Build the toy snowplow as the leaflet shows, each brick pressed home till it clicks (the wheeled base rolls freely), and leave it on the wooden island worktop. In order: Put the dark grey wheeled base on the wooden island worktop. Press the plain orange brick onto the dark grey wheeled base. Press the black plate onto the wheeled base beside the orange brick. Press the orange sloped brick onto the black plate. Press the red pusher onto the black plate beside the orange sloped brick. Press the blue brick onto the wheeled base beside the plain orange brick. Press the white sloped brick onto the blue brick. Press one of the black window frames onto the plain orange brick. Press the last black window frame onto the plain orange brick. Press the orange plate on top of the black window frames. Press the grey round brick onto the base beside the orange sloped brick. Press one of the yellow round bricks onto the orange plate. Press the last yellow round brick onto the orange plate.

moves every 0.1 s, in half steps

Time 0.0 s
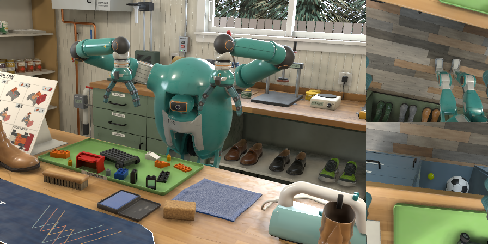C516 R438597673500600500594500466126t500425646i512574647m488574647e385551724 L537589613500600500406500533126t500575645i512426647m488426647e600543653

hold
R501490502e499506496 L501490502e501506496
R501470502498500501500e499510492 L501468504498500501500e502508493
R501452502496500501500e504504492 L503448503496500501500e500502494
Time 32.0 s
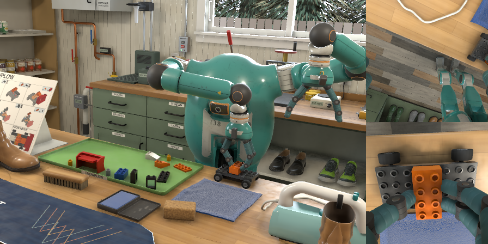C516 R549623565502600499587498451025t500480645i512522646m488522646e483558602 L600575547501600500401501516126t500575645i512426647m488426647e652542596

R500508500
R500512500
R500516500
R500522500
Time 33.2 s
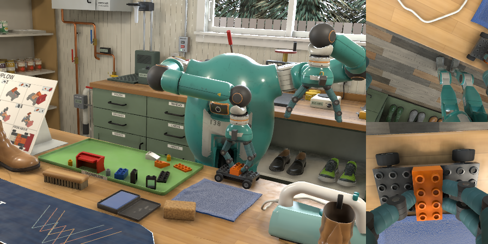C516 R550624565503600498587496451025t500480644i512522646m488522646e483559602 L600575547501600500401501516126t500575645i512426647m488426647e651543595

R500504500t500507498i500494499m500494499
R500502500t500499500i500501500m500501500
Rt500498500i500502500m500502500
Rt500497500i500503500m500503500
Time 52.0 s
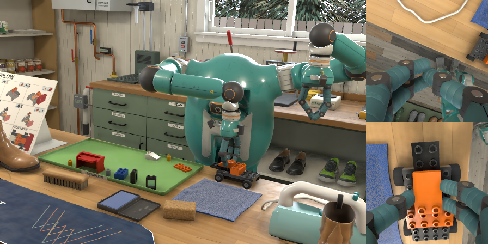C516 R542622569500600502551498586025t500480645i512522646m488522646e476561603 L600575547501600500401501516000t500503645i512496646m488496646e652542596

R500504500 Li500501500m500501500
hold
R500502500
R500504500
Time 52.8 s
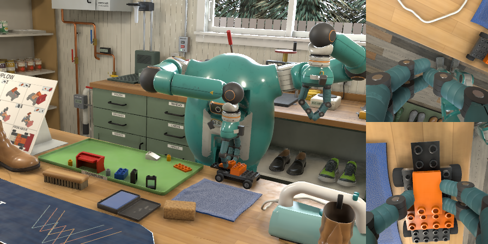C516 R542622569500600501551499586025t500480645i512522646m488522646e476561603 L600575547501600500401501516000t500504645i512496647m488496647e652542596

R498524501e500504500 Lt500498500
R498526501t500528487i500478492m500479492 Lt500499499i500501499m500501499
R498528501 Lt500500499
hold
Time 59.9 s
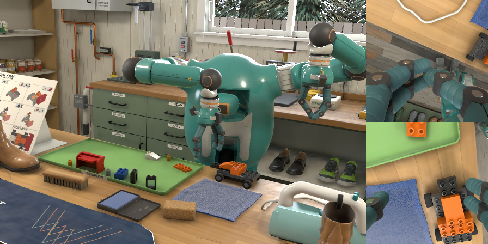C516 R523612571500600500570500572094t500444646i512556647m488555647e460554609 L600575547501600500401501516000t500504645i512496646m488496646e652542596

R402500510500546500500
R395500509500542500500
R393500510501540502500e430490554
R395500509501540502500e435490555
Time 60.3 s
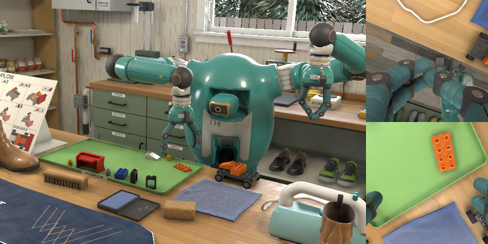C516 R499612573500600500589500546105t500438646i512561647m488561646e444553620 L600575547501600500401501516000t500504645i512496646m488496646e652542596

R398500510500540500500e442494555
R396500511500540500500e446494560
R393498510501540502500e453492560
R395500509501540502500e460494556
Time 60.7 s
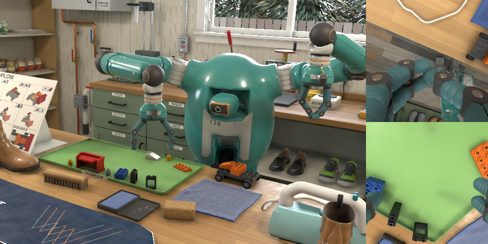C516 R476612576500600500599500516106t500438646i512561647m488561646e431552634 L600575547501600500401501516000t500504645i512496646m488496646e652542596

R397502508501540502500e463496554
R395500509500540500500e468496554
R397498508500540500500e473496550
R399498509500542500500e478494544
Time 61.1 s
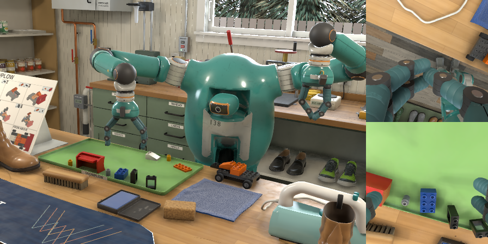C516 R452611578501600500599499485106t500438646i512561647m488561646e424550646 L600575547501600500401501516000t500504645i512496646m488496646e652542596

R402502510501546502500
R417500507501546502500
R430500506501540502500
R439504505500524500500
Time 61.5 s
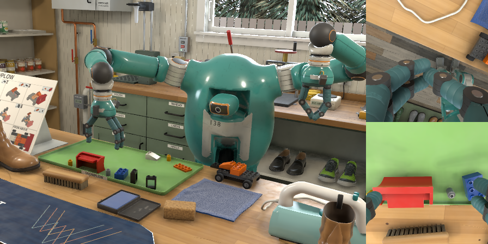C516 R435612580500600500589500455106t500438646i512561647m488561646e421550653 L600575547501600500401501516000t500504645i512496646m488496646e652543595

R444506505
R457508503
R473508503
hold
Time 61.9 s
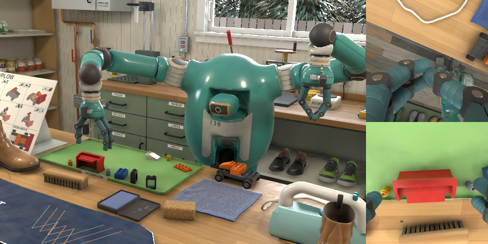C516 R427613580501600500589499454106t500438646i512561647m488561646e420551655 L600575547501600500401501516000t500504645i512496646m488496646e652543595

R497502499
hold
hold
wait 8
R497506495 L490494504e494486502
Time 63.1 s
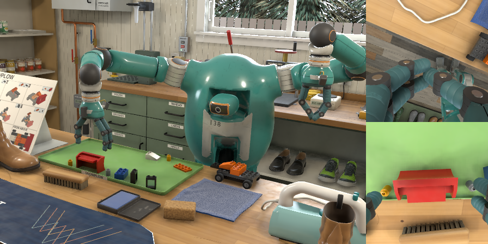C516 R427613580501600500589500454106t500438646i512561647m488561646e420551655 L600575547501600500401501516000t500504645i512496646m488496646e652543595

R494514490 L478486507500498500500e488474503
R490528488 L459484514503492501500e478466499
R490540488 L443490519506482501500e466460495
R495540492 L442494520510462501500e464466495
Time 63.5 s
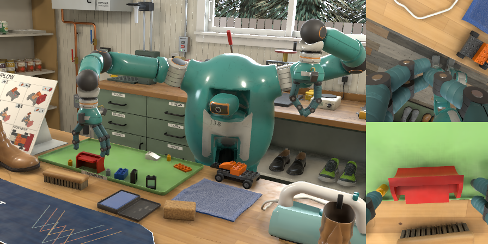C516 R425619578501600501589500454106t500438646i512561647m488561646e420554652 L592573550501600502400501509000t500504645i512496646m488496646e647536595

R498530497498500501500 L442492520514444500500e459478491
R500526500 L431500525518436503500
R500518500t500505500i500496500m500495500 L417500529518434505500
R500510500t500506500 L410500530514434508500
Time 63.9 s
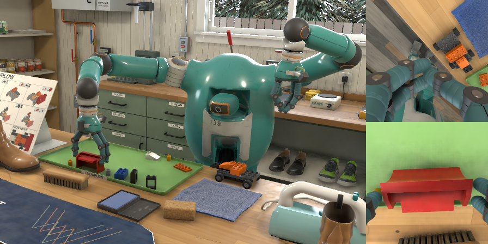C516 R425625577500600500589500454104t500439646i512560647m488560646e420556652 L576572556495599513407500464000t500504645i512496646m488496646e637532592

Ri500496500m500494500 L407502532514434508500
Ri500495500m500494500 L418510531514436510500
Ri500495500m500494500 L427520527513436513500
Rt500501500i500495500m500494500 L437540523509446511500
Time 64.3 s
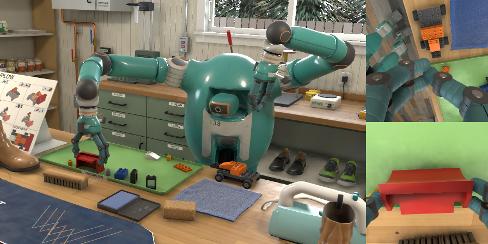C516 R425625577500600500589500454094t500443646i512555647m488554646e420556652 L557574563480597517435500424000t500504645i512496646m488496646e632533591

Rt500497500i500495500m500500501 L442562520505460508500e501514494
Ri500495500 L456590516503478505500
Rt500506500i500497500m500495500 L471610511
Rt500521500i500489500m500484500 L486610504
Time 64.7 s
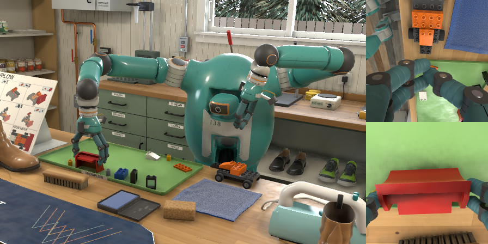C516 R425625578500600500589500454094t500441646i512551647m488553647e420556652 L547592567474595516450501413000t500504645i512496646m488496646e632539588

Rt500533498i500480500m500476499 L497596499
Rt500534497i500476499m500474498 L502568499
Rt500534497i500474499m500472498 L500540500
Ri500474498 L500518500
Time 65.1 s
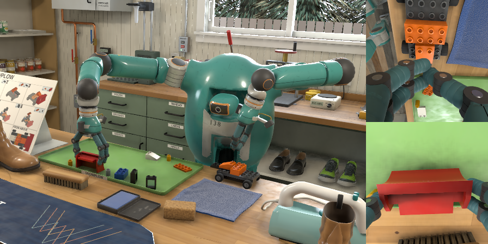C516 R425625577500600500589500454089t500445645i512551647m488551647e420556652 L547608567474595516450500413000t500504645i512496646m488496646e632547586

hold
hold
L500500500
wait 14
R500488500 L498510504
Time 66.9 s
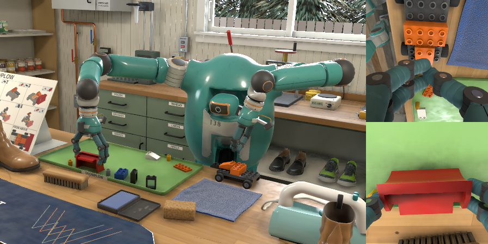C516 R425625577500600500589500454089t500445645i512551647m488551647e420556652 L547609567474595516450500413000t500504645i512496646m488496646e632547586

R502474499 L494522506
R518458498 L492532510
R538452500500498500500 L491538513
R559462500500486500500 L494536509
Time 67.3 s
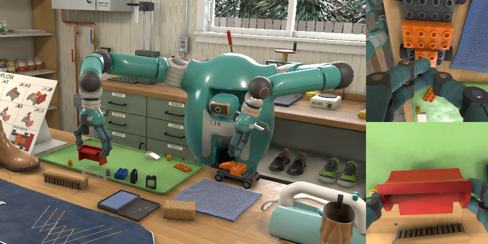C516 R429617577500600499589500455089t500445645i512551647m488551647e421553652 L545615569474595516450500413000t500504645i512496646m488496646e631550585

R577478501502470499500e509484487 L498528504500502500500
R590486500502454499500 L498520501
R597490500500446500500 L500516500
R607494501501446502500 L502520499t500497499i500504499m500504499
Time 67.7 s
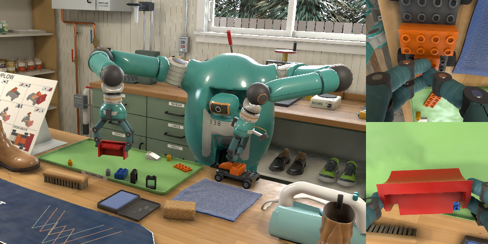C516 R448613577500600500599500485089t500445645i512551647m488551647e423551648 L544619569473595515449500414000t500503645i512496646m488496647e630552585

R616492500503448501500 L503524501t500489495i500510496m500510496
R621490497502448499500 L503530501t500482489i500516492m500517491
R619490498502450499500e534496445 L506534501t500485491i500514493m500515492
R622490499500450500500e543494440 Lt500484490i500515492m500516491
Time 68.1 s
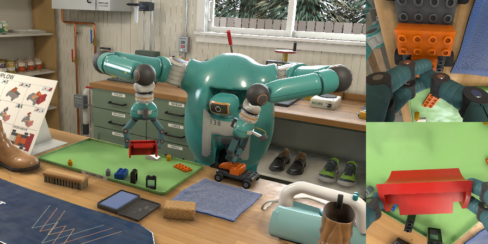C516 R474611578499600501597501524089t500445645i512551647m488551647e429551637 L544620569473595515449499414000t500500642i512498644m488498646e630552585

R621490497500450500500e548498437 Lt500478486i500518490m500519489
R620488495501448497500e557500436 Li500516493e499504498
R616490496502448499500e562500437 Li500515494
R613490495500446500500e569498440 Lt500480487
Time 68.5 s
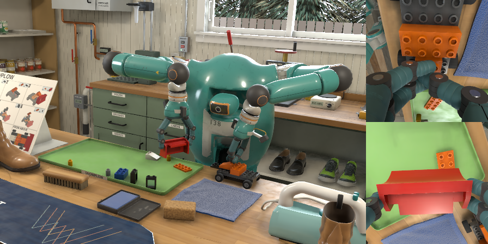C516 R501609578498600501580501560089t500445645i512551647m488551647e442551622 L544620570474595515449500414000t500498642i512501642m488498645e630552585

R604498496500446500500
R592504496499450498500
R577516499499460498500
R564534497500478500500
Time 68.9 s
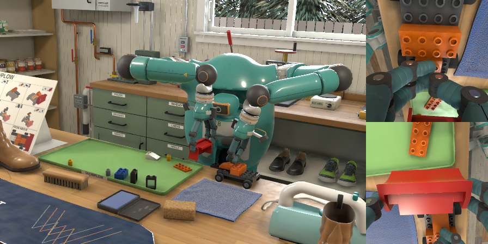C516 R522611578498600500552501585089t500445645i512551647m488551647e456553612 L544620570474595515449500414000t500498642i512502642m488499645e630552585

R550550497500494500500
R528546496
R510532496
R501514497
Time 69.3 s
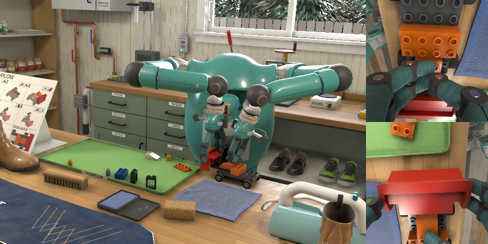C516 R529620578497600500550501587089t500445645i512551647m488551647e462558608 L544620570474595515449500414000t500498642i512502642m488499645e630552585

hold
hold
hold
hold
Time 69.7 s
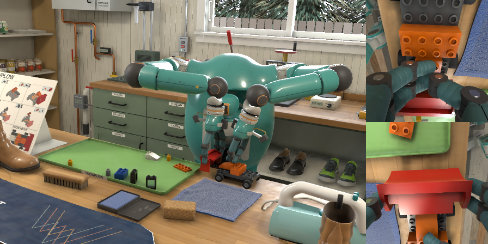C516 R529620578498600500550501587089t500445645i512551647m488551647e462559608 L544620570474595515449500414000t500498642i512502642m488499645e630552585

R500502496
R497502492
hold
hold
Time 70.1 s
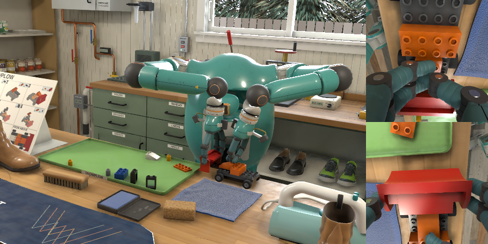C516 R529620577498600500550501586089t500445645i512551647m488551647e462559608 L544620570474595515449500414000t500498642i512502642m488499645e630552585

hold
R505504492
R511508491
R515514490
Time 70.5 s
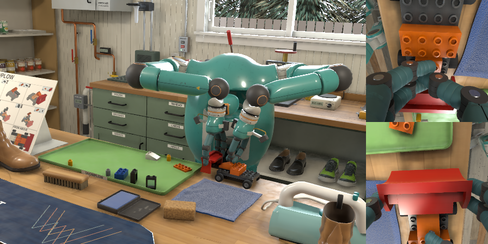C516 R531621577498600500550501587089t500445645i512551647m488551647e463559608 L544620570474595515449500414000t500498642i512502642m488499645e630552585

R514518491
R507516493
R501512494e506498498
hold
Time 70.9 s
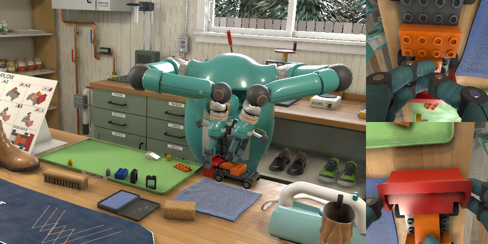C516 R532624576497600500550501587089t500445645i512551647m488551647e466560607 L544620570474595515449500414000t500498642i512502642m488499645e630552585

hold
hold
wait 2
R500504496
R500506496
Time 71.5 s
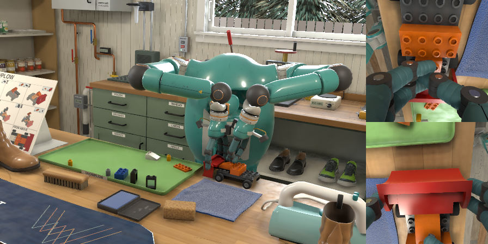C516 R532624576498600500550501586089t500445645i512551647m488551647e466560607 L544620570474595515449500414000t500498642i512502642m488499645e630552585

hold
R501504497
R501504497
hold
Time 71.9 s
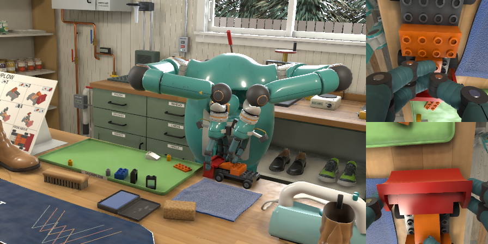C516 R532625576498600500550501587089t500445645i512551647m488551647e466561607 L544620570474595515449500414000t500498642i512502642m488499645e630552585

R498508497
R498512497
R498514497
R498516497
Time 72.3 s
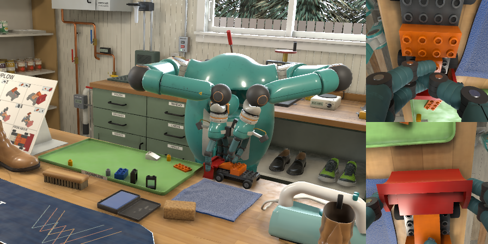C516 R532626576498600500550501587089t500445645i512551647m488551647e465561607 L544620570474595515449500414000t500498642i512502642m488499645e630552585

R500516496
R500518496
R498518497
hold
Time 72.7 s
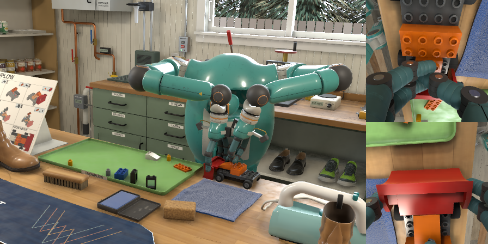C516 R532626576498600500550501587089t500445645i512551646m488551647e466561607 L545620570474595515449500414000t500498642i512502642m488499645e630552585

hold
hold
hold
R498510497 L500518496t500481487i500513494m500518490
R501504497 L500512496t500491493i500505498m500509494
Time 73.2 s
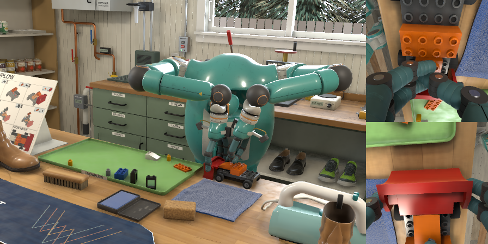C516 R532626576498600500550501586089t500445645i512551646m488551647e466561607 L545620570474595515449500414000t500498642i512502642m488499645e630552585

R501504497 L500508496t500508501i500491503m500495499
L501504497t500519503i500482504m500485501
L500502500t500518504i500482505m500486502
Rt500526499i500481500m500479499 L500498500
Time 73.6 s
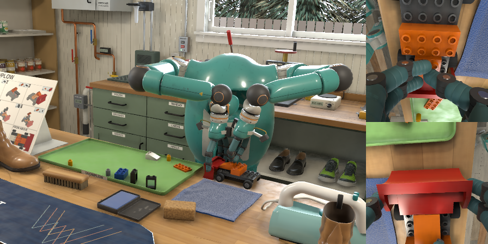C516 R533626576498600500550501587089t500445645i512551646m488551647e466561606 L545619569474595515449500414001t500508642i512494643m488487646e630551585

Rt500509500i500493500m500493500 L499492498t500515505i500485505
Rt500499500i500501500m500501500 L502482499t500508502i500488504
R499504498t500498500i500502500m500502500 L516456492t500503500i500489503
Rt500497500i500503500m500503500 L536438482t500500499i500497501
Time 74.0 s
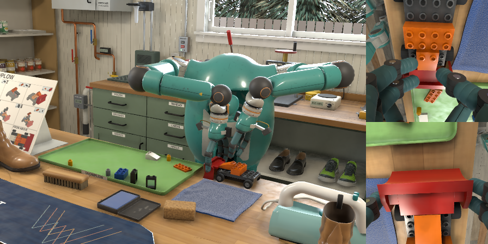C516 R532626575498600500550501587094t500443645i512554646m488554646e466561606 L547612568474595515449500414020t500519646i512480647m488484647e632549586

Rt500496500i500503500m500503500 L569448466t500499500i500501500
R500504500t500494500i500506500m500507500 L599468459
R500498500t500497500i500505500m500505500 L616480470498500494500
R500488500i500503500m500503500 L622480487494500487500
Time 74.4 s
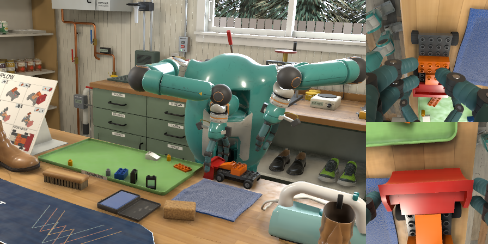C516 R532625575498600500550501586104t500438645i512559647m488560647e466561607 L569604561476596514449500414018t500518646i512482647m488484647e645545591

R500472500t500501500 L620478507490500485500
R496460500t500508500i500495500m500496500 L620478519490498480500e574470557
R483456499t500514500i500488500m500488500 L621480523489498479500e567472562
R463460497500502500500t500512500i500488500m500488500 L615482525490500480500e564482564
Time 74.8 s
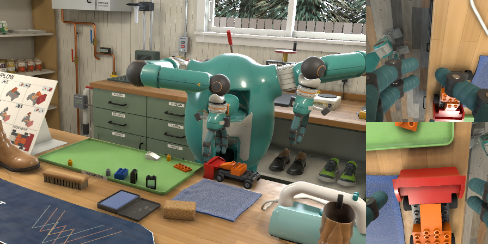C516 R530616575498600500550501586088t500448645i512553647m488553647e464557607 L596599564490599505450499413018t500518646i512482647m488484647e662540604

R446470494500512500500t500508500i500488500m500488500 L604480522491500482500
R439490493503524501500i500488500m500488500 L588488520495500484500
R438498492502534499500t500503500i500488500m500488500 L560490512496500490500
R435500491500544500500t500505500i500488500m500488500 L535494506497498492500
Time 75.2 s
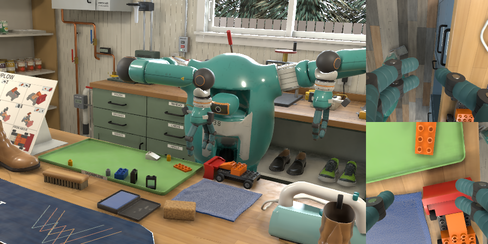C516 R516613574498600500567501574069t500453645i512539647m488539647e455554613 L613595568499600500450499413018t500518646i512482647m488484647e672538616

R426502492500546500500t500508500i500488500m500488500 L514498503500500496500
R414502491500544500500t500509500i500488500m500488500e447492536 L504500500
R408502489500542500500t500512500i500488500m500488500e447492540
R408502489500542500500t500512500i500488500m500488500e452496540
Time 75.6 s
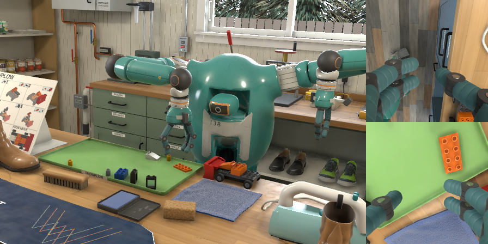C516 R497613572499600501588501548044t500464645i512526647m488526647e444553620 L615595568500600500450500413018t500518646i512482647m488484647e673538616

R411500490500542500500t500512500i500489500m500489500
R411502490500542500500t500512500i500495500m500495500 L500504500
R410500488500542500500t500512500i500496500m500495500
R413502489500544500500t500503499i500497499m500497499
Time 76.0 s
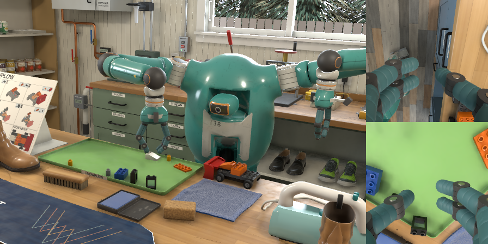C516 R477613569500600501599500517023t500478645i512518647m488518647e435553629 L615595568500600500450500413018t500518646i512482647m488484647e673538616

R424502491500546500500t500510496i500489497m500489497
R434502492500546500500t500502500i500499500m500499500
R444502493500538500500t500512497i500493498m500493498
R451504493498528501500t500498502i500504501m500504501e489494516
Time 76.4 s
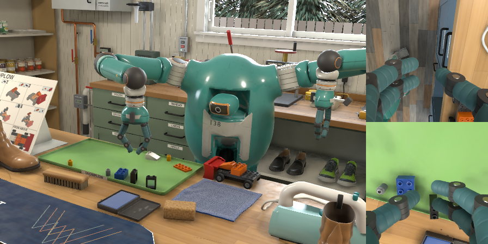C516 R463613568500600500599500485010t500485643i512512645m488512645e430554634 L615595568500600500450500413018t500518646i512482647m488484647e673538616

R452506495498516501500t500501500i500499500m500499500
R455506495t500496502i500505501m500505501
R469508496i500503501m500503501
R482508497
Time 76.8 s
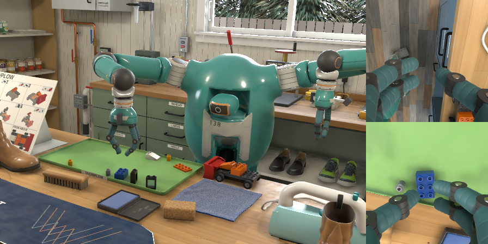C516 R455614567500600500598500481016t500482645i512515646m488515646e428553637 L614595568500600500450500413018t500518646i512482647m488484647e673538616

hold
R500502500
hold
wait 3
R501500502
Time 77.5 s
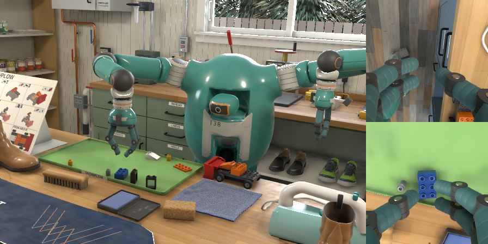C516 R454615567500600500598500481017t500482645i512516646m488516646e428554637 L615595568500600500450500413018t500518646i512482647m488484647e673538616

R502500503
hold
hold
hold
R498508497
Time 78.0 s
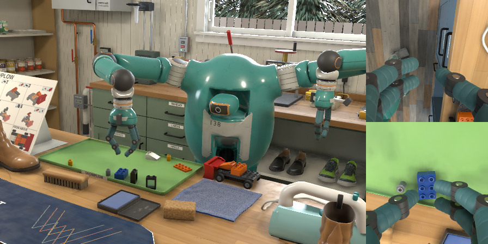C516 R455615567500600500598500481017t500482645i512516646m488516646e428554637 L615595568500600500450500413018t500518646i512482647m488484647e673538616

R497518492
R498532485
R495540482
R495540484
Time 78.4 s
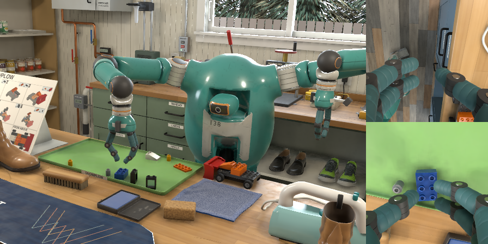C516 R454621564500600500598500481017t500482645i512516646m488516646e429557635 L615595568500600500450500413018t500518646i512482647m488484647e673538616

R498532489
R501524497
R500516500
R500510500
